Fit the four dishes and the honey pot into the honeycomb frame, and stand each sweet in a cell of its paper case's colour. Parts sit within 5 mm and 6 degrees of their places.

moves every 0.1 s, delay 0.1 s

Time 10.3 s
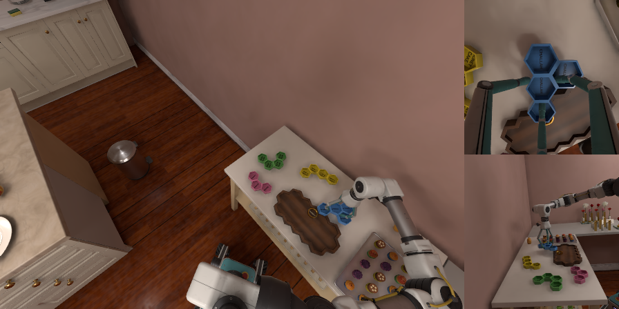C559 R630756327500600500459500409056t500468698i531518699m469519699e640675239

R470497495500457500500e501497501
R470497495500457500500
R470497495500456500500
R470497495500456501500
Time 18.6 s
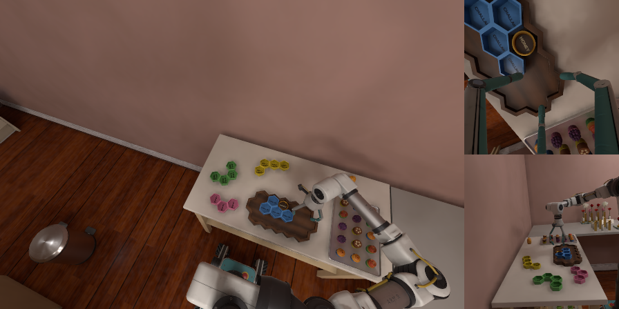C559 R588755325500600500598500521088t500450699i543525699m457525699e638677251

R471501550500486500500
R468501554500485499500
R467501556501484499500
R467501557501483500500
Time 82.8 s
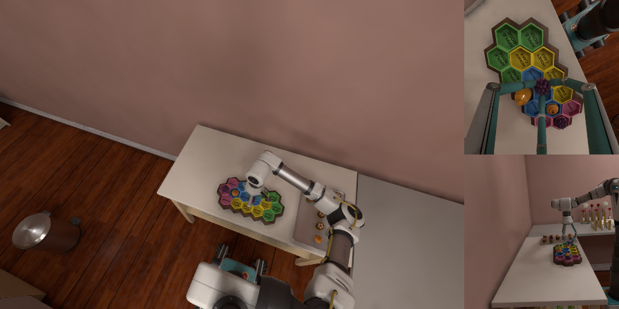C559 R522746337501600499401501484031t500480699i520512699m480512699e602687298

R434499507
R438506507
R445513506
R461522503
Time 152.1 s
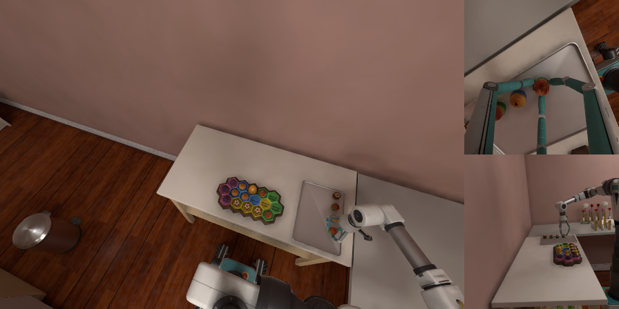C559 R625762302500600500401500484036t500476700i521512700m479513700e642666218

Rt500504499i495497498m506496498
hold
Rt500505499i494496498m507496498
hold
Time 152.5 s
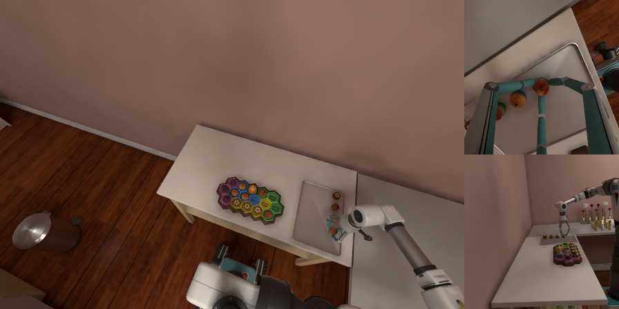C559 R625762302500600500401500484033t500477699i520512699m480512699e642666217

Rm506497499
R498498500
R498495500i494497499
R497491501
R490486505
R480484511
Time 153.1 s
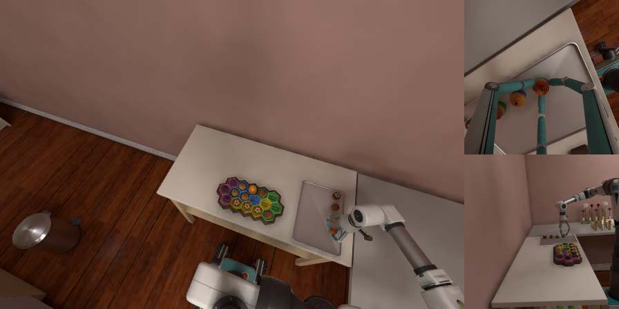C559 R625761302500600500401500484033t500477699i520512699m480512700e642666217

R465484520
R454485526e500507534
R446487531
R444489532
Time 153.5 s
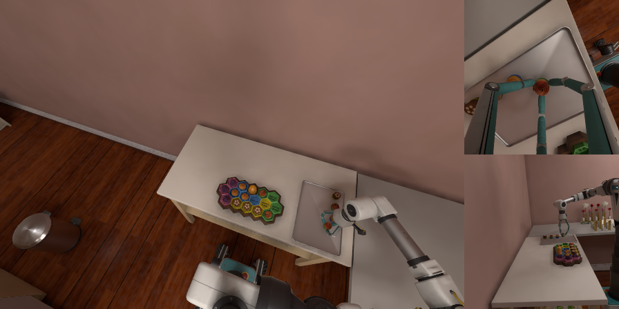C558 R615756308500600500401500484033t500478699i520512700m480512700e642668225

R443491533
R444492533
R443492533
R443492533
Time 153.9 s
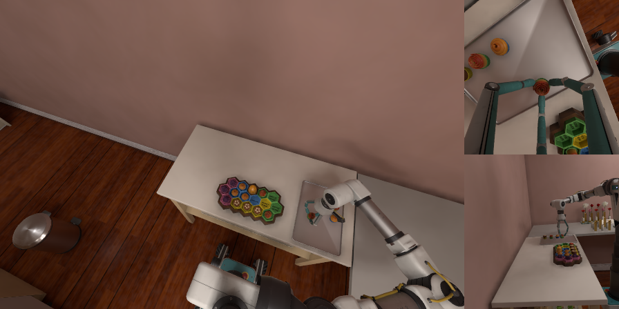C559 R596753319500600500401500484033t500478699i519512700m480511700e640673243

R443493533e480508555
R443493533
R443494533
R444495532i495496498m506498498
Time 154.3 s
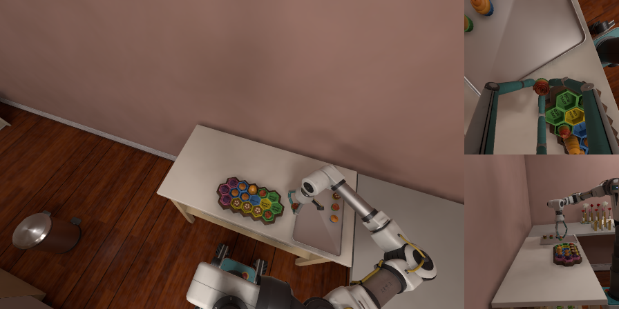C559 R576751331500600500401500484032t500478699i519512700m480511700e633676263

R449498529
R456501525
R469509517501500500500
R482516509
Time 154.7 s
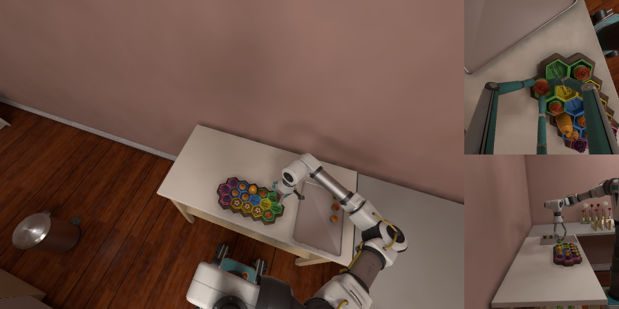C559 R559751341500600499401500484032t500478699i520511699m481512699e623679280

R493519503
R497516500
R499511499
R499507499
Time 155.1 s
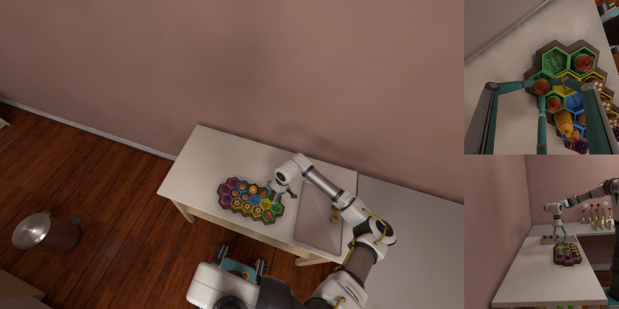C559 R555756344500600500401500484032t500478699i520511699m481512699e620683283

hold
hold
hold
hold
hold
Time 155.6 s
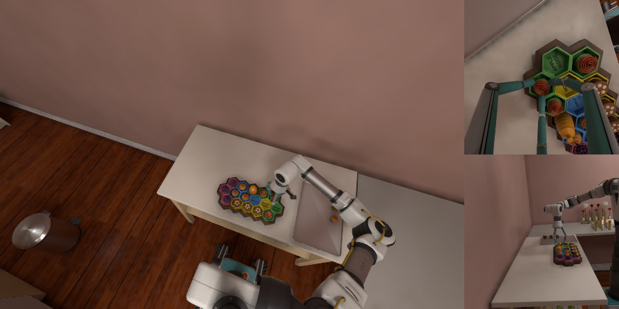C559 R555758344500600500401500484032t500478699i520511699m481512699e620683283

R499500499
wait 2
R499499499t500502499i498499499m502499499
Rt500499500i500500501m501500500
R499498499i501500500m499500500
Rt500498500i501501500m499501500
R499495500t500498500i502501500m498501500
R499490500t500497500i503502500m498502500
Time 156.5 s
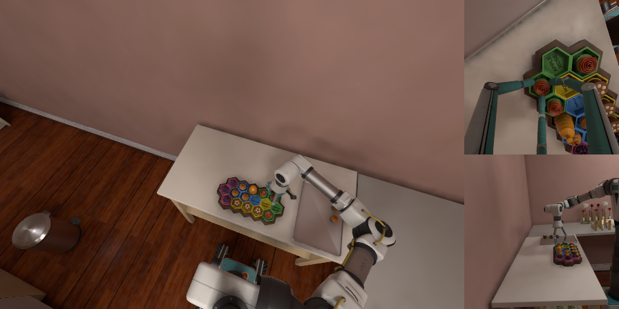C559 R555758344500600500401500484035t500476699i521512699m480512699e620683283

R500482499t500491500i508504500m493504500
R504476497t500487500i511506500m489506500
R516479493
R530485489t500495500
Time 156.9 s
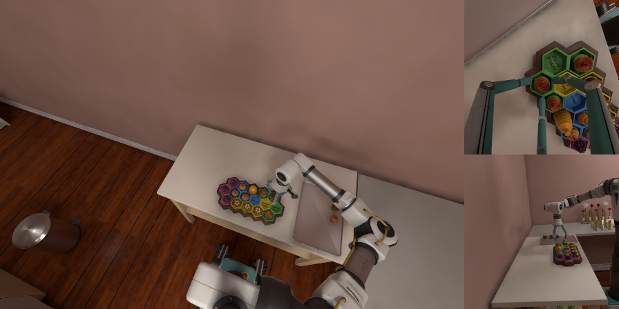C559 R556752343500600501401500484056t500465699i530517699m471518699e622680282

R545493483
R556497479m499500500
R561500476
R562501476e527488450
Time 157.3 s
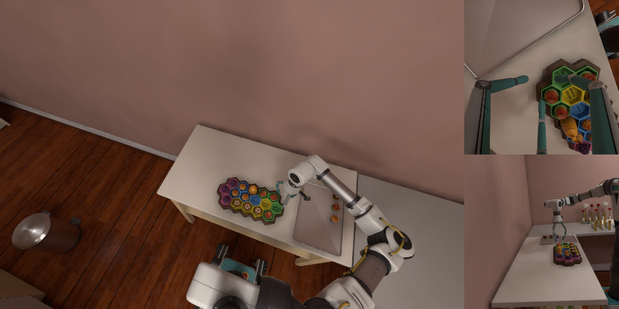C559 R570750339500600501401500484062t500462699i533519699m468519699e629678272

R562502476e524487450
R562502477
R563503476
R562503477
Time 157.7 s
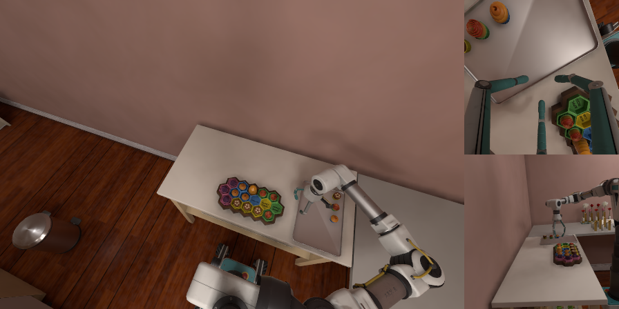C559 R591751331500600500401500484063t500462699i533519699m468519699e638674254

R562503476
R562504477
R559504478
R553505480
